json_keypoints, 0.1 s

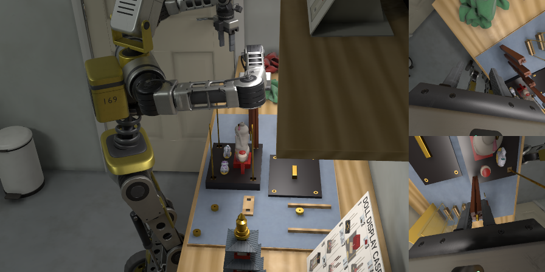R 440 -68 232, 6 13 -99, -91 41 0, 19. L 461 310 304, 0 0 -100, 31 -95 0, 57. Base. Camera -165 -1656 1186, 21 82 -54, 96 -28 -6
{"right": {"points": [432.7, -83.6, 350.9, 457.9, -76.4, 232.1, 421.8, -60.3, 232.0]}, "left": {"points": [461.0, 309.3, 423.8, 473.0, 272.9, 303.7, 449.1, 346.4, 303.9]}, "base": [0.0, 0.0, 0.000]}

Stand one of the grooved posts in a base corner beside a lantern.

{"right": {"points": [432.8, -83.7, 339.6, 449.5, -72.6, 220.8, 430.2, -64.0, 220.8]}, "left": {"points": [461.0, 309.3, 423.8, 473.0, 272.9, 303.7, 449.1, 346.3, 303.9]}}
